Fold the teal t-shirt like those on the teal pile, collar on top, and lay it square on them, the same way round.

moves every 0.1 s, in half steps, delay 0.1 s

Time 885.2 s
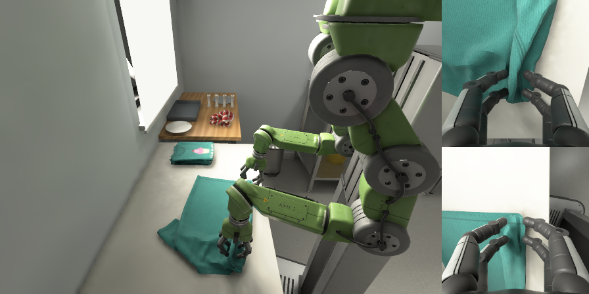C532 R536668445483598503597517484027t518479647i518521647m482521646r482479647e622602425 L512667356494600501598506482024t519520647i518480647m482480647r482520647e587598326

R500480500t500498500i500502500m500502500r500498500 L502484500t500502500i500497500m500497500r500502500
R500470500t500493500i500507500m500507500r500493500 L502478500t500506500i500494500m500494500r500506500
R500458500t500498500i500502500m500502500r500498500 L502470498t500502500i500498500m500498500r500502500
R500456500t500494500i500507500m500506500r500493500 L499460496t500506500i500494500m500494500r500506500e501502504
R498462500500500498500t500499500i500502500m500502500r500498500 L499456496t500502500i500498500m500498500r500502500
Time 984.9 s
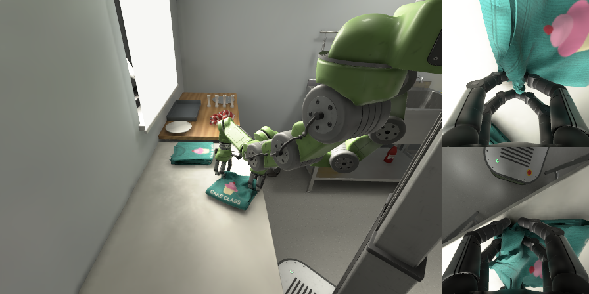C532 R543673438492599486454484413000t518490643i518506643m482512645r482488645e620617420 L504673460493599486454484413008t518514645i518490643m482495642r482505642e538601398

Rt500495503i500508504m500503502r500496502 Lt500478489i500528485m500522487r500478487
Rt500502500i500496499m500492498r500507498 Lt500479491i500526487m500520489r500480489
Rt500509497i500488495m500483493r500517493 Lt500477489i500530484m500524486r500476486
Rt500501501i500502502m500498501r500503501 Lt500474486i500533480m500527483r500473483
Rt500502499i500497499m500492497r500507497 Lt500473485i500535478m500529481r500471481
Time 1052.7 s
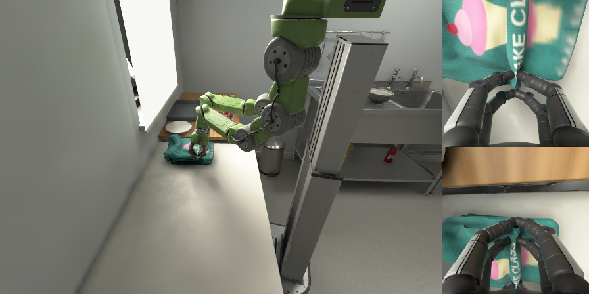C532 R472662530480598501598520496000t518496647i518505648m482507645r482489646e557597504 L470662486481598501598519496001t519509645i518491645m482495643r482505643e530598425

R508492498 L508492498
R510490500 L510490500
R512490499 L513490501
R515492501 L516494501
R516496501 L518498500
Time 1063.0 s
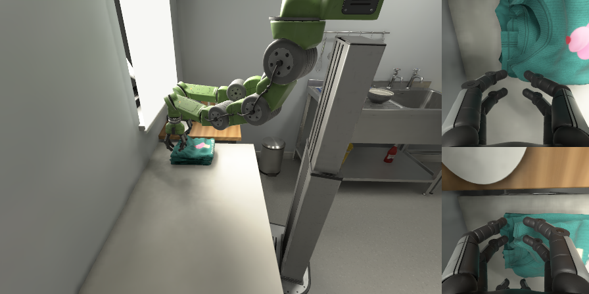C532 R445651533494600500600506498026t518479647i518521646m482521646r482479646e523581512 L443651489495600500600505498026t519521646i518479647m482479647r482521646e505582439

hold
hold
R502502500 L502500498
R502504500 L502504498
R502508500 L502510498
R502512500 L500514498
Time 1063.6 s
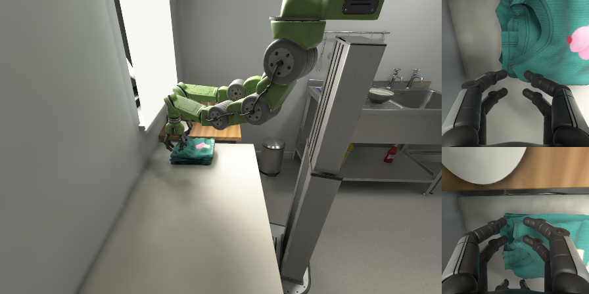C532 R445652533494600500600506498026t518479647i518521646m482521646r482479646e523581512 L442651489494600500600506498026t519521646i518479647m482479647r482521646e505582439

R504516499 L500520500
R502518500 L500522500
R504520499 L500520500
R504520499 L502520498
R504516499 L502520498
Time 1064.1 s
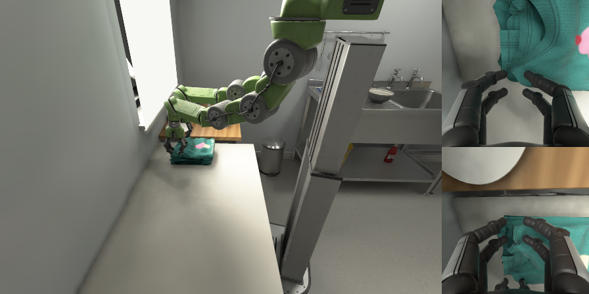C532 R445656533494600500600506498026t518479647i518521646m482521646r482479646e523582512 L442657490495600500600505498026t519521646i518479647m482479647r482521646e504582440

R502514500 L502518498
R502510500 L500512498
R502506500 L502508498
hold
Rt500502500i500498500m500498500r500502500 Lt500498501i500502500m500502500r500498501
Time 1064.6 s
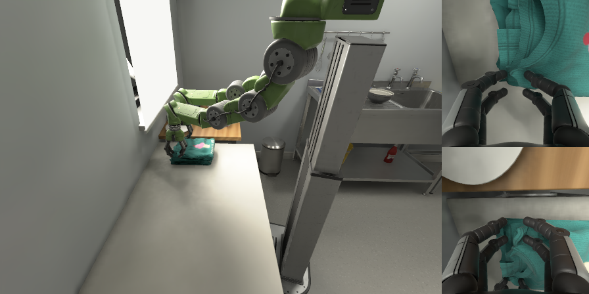C532 R445660534494600500600506498026t518479647i518521646m482521646r482479646e522583513 L442661490494600500600506498026t519521646i518479647m482479647r482521646e503583441

Rt500504499i500495499m500495499r500505499 L500498498t500496499i500507498m500507498r500494499
R500498498t500502500i500499500m500499500r500502500 Lt500488496i500520493m500520493r500482494
R498500498t500503499i500496499m500497499r500504499 L498500498t500478490i500532484m500532484r500469484
R498498498t500510496i500487495m500487495r500514495 L498500498t500475488i500534480m500534480r500466480
R498498498t500503501i500497501m500497501r500504501 L496498499i500525485m500525485r500475485
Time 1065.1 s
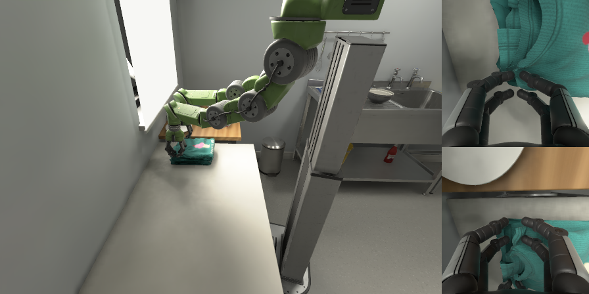C532 R445660534494600500600506498021t518482646i518518646m482518646r482482646e522582513 L441661490494600500600506498000t519511643i518495641m482495641r482507642e503582441

R498498498t500502502i500499502m500499502r500502502 L497498497t500480490i500526485r500475486
R498498498t500499502i500502503m500501503r500498503 L497498497t500479489i500528483m500526484r500473484
R500498498t500505498i500493498m500493498r500507498 Lt500478488i500528482m500527483r500472483
R500498498t500503500i500498500m500498500r500502500 L498496498t500477487i500529481m500528482r500471482
R498498498t500503499i500496498m500496498r500505498 L498498498i500530480m500529481
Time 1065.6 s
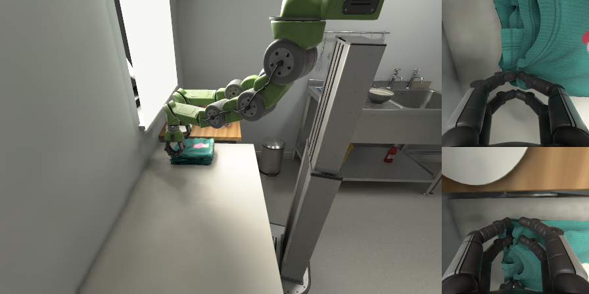C532 R444660534494600500600506498009t518488646i518512646m482512646r482488646e521582513 L440661490494600500600506498000t518510644i518495642m482496641r482506642e502582441

R496498499t500510496i500486494m500485494r500515493 L498498498r500471481
Rt500503501i500497501m500497501r500503501 L500500498t500476487
R500498498t500501502m500503502r500497502 L500498498
Rt500502501i500500502r500497501
Rt500505500i500496501m500503500 Lt500476486i500531479m500530480r500470480
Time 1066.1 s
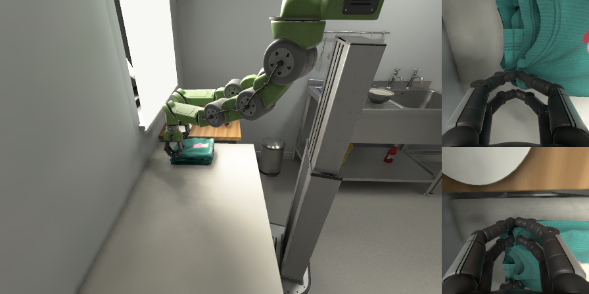C532 R443660534494600500600506498000t518492647i518507646m482510647r482491647e519581513 L439661490494600500600506498000t518510644i518495643m482496642r482506642e501581442

R503498497t500506500
Rt500506500i500494500
Rt500505497i500492496m500495498r500505498
Rt500517490i500475486m500478490r500522490
R502494498t500527483i500462474m500465479r500535479 L502494498
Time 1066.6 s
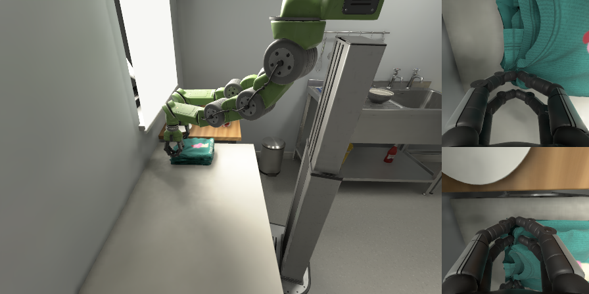C532 R443660534494600500600506498000t518495648i518507648m482510646r482492646e520581513 L439661490494600500600506498000t518510644i518495643m482496642r482506642e501581442

R502490498500500502500t500531479i500458467m500461473r500538473 L502490498501500504500
R500484498502500508500 L502482498500500508500
R500480498500500510500i500458468m500462474 L505478497500500510500
R500478498501500512500 L503476497500500510500
R498480498501500512500 L503480497500500510500
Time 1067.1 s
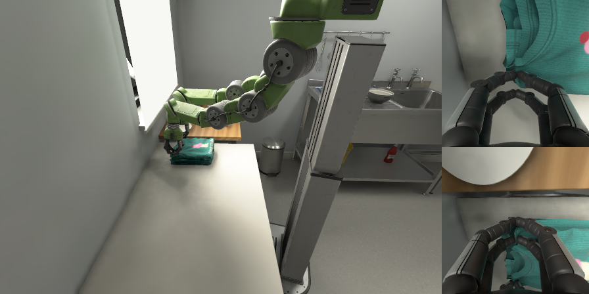C532 R442658534490600500599510498000t518497647i518506647m482509645r482493645e522583512 L439658490490599501599510498000t518510644i518495643m482496642r482506642e504583440

R498486498501500512500 L500484498499500513500
R496488499500500510500 L500486498501500512500
R494492499500500510500 L500490498501500512500
R494492499501500512500 L498492498500500510500
R496496499500500510500 L500496498500500508500
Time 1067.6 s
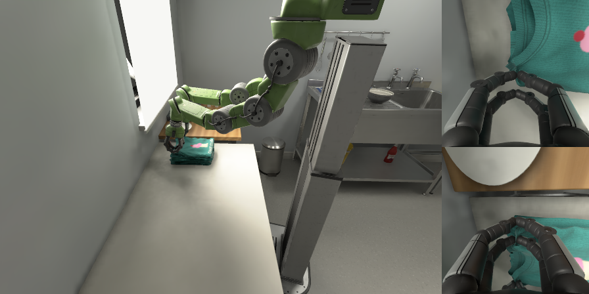C532 R441654534480598501598520498000t518497647i518506647m482509645r482493645e527586512 L438654490480598501598520498000t518510644i518495643m482496642r482506642e509586438

L500498498499500506500
hold
hold
hold
hold
hold
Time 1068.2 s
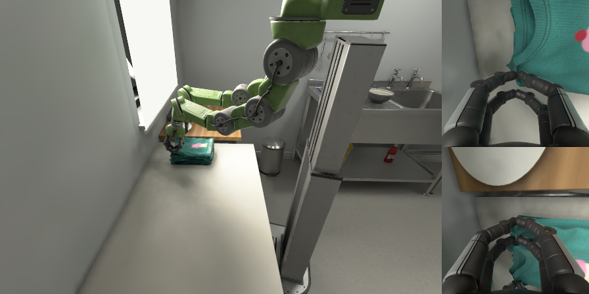C532 R440654534476597501597524498000t518497647i518506647m482509645r482493645e529587511 L438654490476597500597524498000t519510644i518495643m482496642r482506642e510587437

R502500498 L503500497
R502504498500500498500 L502504498502500498500
R500508498499500494500 L500510498501500494500
R500512498500500492500 L500514498500500492500
R500514498500500492500 L500514498500500492500
R502514498501500494500 L500514498500500492500
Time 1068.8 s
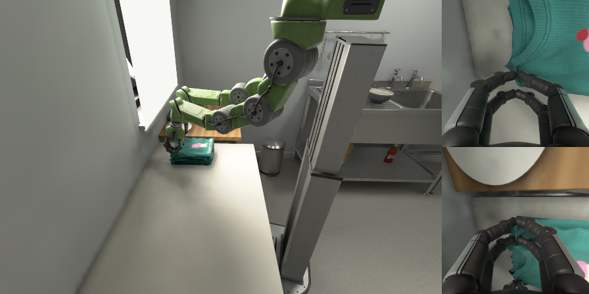C532 R439656534480598500598520498000t518497647i518506647m482509645r482493645e526586512 L438657490480598501598520498000t519510644i518495643m482496642r482506642e509586438

R500508500501500494500 L500510498501500494500
R502506498t500529480r500537474 L502506498499500496500i500530479m500529480
R502502498t500518488i500471480m500473484r500526484 L503502497500500498500t500485492i500520488m500519489r500480489
R502498498t500495497i500497495m500497497r500501497 L502498500t500502499i500498499m500496500r500502500
R500496500500500500500t500479500i500518499m500516501r500483501 Lt500515502i500481504m500480504r500519504
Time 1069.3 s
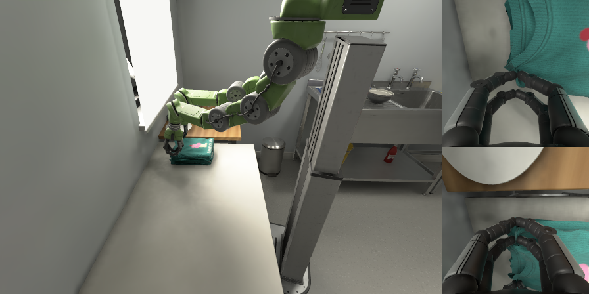C532 R439659534484599501599516498000t518495646i518505646m482509645r482493645e523584512 L438659490484599500599516498000t519510644i518495643m482495643r482506643e506584440

R502496500t500480501i500521501m500519502r500479502 L500496498t500517503i500477504m500478504r500520504
R502496498t500484501i500520502m500521502r500479502 Lt500515503
R502496498t500493500m500509501r500490501 L500496498t500506501i500491501
R500496498m500502500r500498500 Lt500501500
L500496498m500499500
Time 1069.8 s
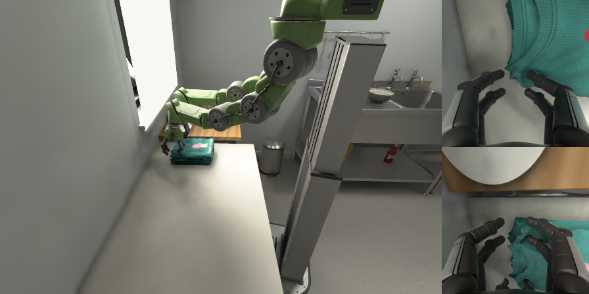C532 R439658534484599500599516498036t518474646i518526647m482528646r482472647e523583512 L437658490484599500599516498038t519527647i518473647m482474647r482525647e505584440

hold
R502496498 L500496498
R500496498
L500496498
R500496498
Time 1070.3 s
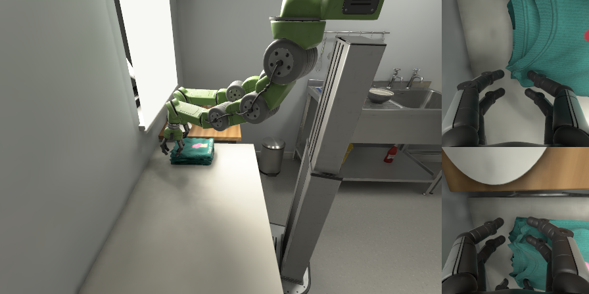C532 R438658534484599500599516498038t518473646i518527646m482527646r482473646e522583513 L437658490484599500599516498037t519527647i518473647m482474647r482526647e505584440

L500496498
L502496498
hold
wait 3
R502496500 L502496500
R502492500 L502492498r500501500
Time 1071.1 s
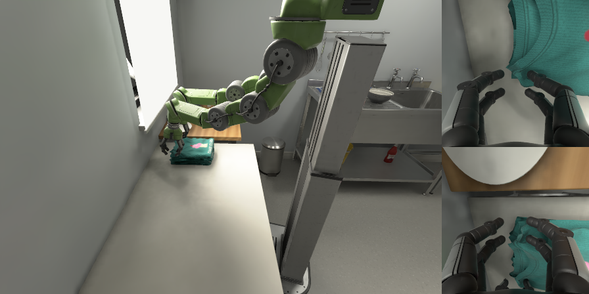C532 R438658534484599500599516498038t518473646i518527646m482527646r482473646e522583513 L436658490484599500599516498037t519527647i518473647m482474647r482526647e505584440

R502486500 L503488497500500502500
R503484497500500502500t500499500i500501500m500501500r500499500 L503484497t500501500i500499500m500499500r500502500
R505478497501500504500 L505478497500500502500
R506474499501500504500t500498500i500502500m500502500r500498500 L503470497501500504500t500502500i500498500m500498500r500502500
R506468501499500504500 L505468495499500504500
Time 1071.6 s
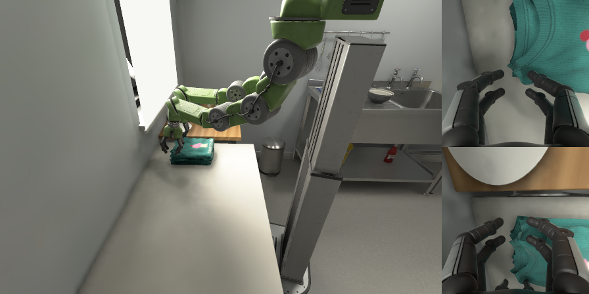C532 R438655534483599501598517498039t518473646i518527647m482527646r482473647e523583512 L436655490483599501598517498038t519527647i518473647m482473647r482527647e506584439

R506466501499500504500t500497500i500503500m500503500r500497500 L507464494499500506500t500502500i500498500m500497500r500502500
R510464500501500504500 L510462492499502504500t500502500i500498500r500502500
R515462501501502504500t500497500i500503500m500503500r500497500 L514462487499506504500t500502500i500498500m500498500r500502500
R529462500i500503500m500503500r500497500 L518462478499510504500t500503500i500497500m500497500r500503500
R539460500498502502500t500497500i500503500m500503500r500497500 L525464466497512505500
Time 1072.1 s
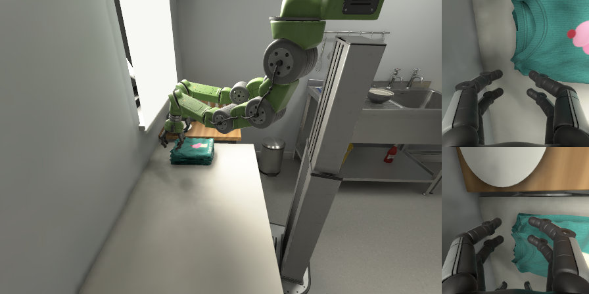C532 R440646534479598501598521497045t518469646i518530647m482530646r482470647e528584512 L438646488478598501598522496044t519530647i518470647m482470647r482530647e510585437

R551462499498504502500t500497500i500503500m500503500r500497500e520502498 L531464456497512503500t500504500i500496500m500496500r500504500e530524469
R559464499498504502500i500503500m500503500r500497500 L538464449497512503500t500502500i500498500m500498500r500502500
R566468500500504502500t500497500i500504500m500504500r500496500 L541468442497512503500t500504500i500496500m500496500r500504500
R568472502500504502500 L542472438497512503500t500502500
R564476502t500496500i500504500m500504500r500496500 L540476438496512501500t500504500i500495500m500495500r500505500
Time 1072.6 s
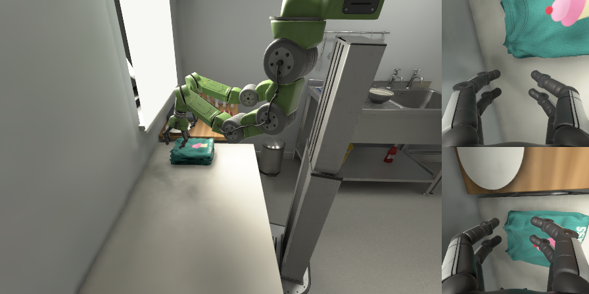C532 R453637535476597501597524494053t518466646i518534647m482534646r482465647e540587509 L446637477475597501596525485052t519534647i518466647m482466647r482534647e520591427

R562480503500504500500 L540480438496512501500t500502500i500497500m500498500r500503500
R560484501500504498500t500496500i500504500m500504500r500496500 L537484435496512501500t500504500i500496500m500496500r500504500
R560484501499506496500 L538486432496512499500t500502500
R560484503499506496500t500496500i500504500m500504500r500496500 L539486426496512499500t500504500i500496500m500495500r500504500
R562486503501506496500 L543486423496512499500t500502500m500497500
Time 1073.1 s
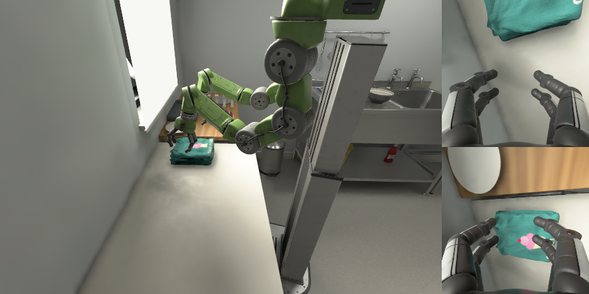C532 R470631535476597502597524490064t518460646i518540647m482540646r482460646e555589506 L457631460473596502593526473062t519539647i518461647m482461647r482539647e533595413

R564488502t500496500i500504500m500504500r500496500 L543488417496514499500t500504500i500496500m500496500r500504500
R564488502500506498500t500498500 L543488415498514498500m500498500
R562490503500506498500t500497500i500504500m500504500r500496500 L543490415498512498500t500504500i500496500m500496500r500504500
R559492506499506496500 L541492417496510499500
R554494505t500497500i500503500m500503500r500497500 L537496424496510499500t500503500i500497500m500496500r500503500
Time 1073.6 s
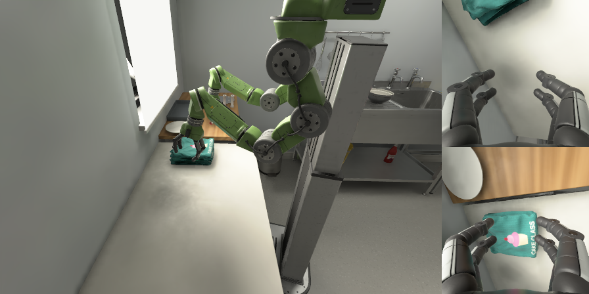C532 R484628536477597503596523486072t518456646i518544647m482544646r482456647e565590503 L466628441474596504589526462071t519543647i518457647m482457647r482543647e545596404

R546496504502504498500 L531498434498508500500t500503500i500497500r500503500
R537498502t500498500i500502500m500502500r500498500 L525500447498506500500
R529498502500502498500 L522502458498504498500
R520500500 L514500470498504498500
R512500499 L508500482
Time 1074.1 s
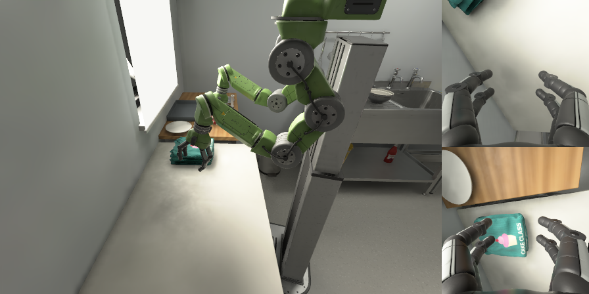C532 R495627537479598504596522483078t518453646i518547647m482547646r482453647e572589499 L474627425474596504586525456078t519547647i518453647m482453647r482547647e557596400

R506500501 L504500491
hold
hold
hold
hold
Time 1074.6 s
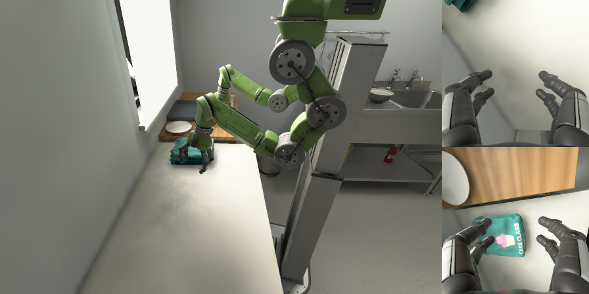C532 R496627537479598503596521483079t518453646i518547647m482547646r482453647e573589499 L475627423474597504586524455078t519547647i518453647m482453647r482547647e559596399

hold
hold
hold
hold
hold
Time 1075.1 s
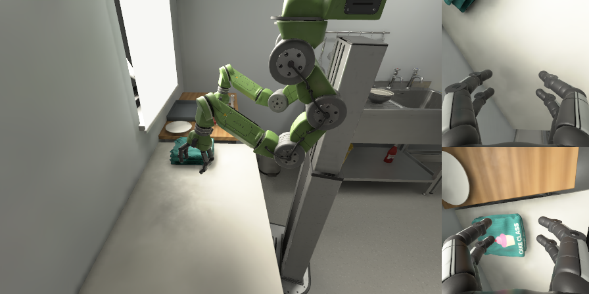C532 R496627537479598503596521483079t518453646i518547647m482547646r482453647e573589499 L475627423474597503586524455078t519547647i518453647m482453647r482547647e559596399

done
